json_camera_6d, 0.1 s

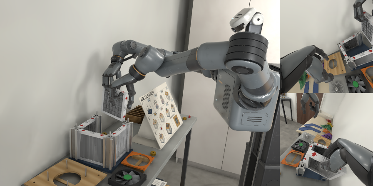R -122 -17 1309, 12 97 19, -58 22 -78, 16, tips 16 27 124, 25 59 125, 6 60 124, -14 60 121. L -75 43 1022, -6 95 30, 98 12 -17, 31, tips 17 -13 124, 26 -79 125, 6 -43 74, -13 -40 67. Base. Camera 697, 6 -95 -29
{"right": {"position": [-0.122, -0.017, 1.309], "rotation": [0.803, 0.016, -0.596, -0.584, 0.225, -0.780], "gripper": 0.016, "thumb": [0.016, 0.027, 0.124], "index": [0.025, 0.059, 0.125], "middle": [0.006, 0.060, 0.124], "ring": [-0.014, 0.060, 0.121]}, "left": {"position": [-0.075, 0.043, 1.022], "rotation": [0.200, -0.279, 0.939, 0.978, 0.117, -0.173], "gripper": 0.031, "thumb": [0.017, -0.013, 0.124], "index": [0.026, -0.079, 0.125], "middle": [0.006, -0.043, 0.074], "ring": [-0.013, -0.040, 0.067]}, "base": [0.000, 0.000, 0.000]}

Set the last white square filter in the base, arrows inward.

{"right": {"position": [-0.122, -0.011, 1.311], "rotation": [0.798, 0.018, -0.603, -0.591, 0.223, -0.775], "gripper": 0.001, "thumb": [0.017, 0.040, 0.121], "index": [0.024, 0.051, 0.122], "middle": [0.006, 0.059, 0.124], "ring": [-0.014, 0.057, 0.120]}, "left": {"position": [-0.075, 0.043, 1.022], "rotation": [0.200, -0.279, 0.939, 0.978, 0.117, -0.173], "gripper": 0.031, "thumb": [0.016, -0.013, 0.124], "index": [0.026, -0.079, 0.125], "middle": [0.006, -0.044, 0.074], "ring": [-0.013, -0.040, 0.067]}, "base": [0.000, 0.000, 0.000]}
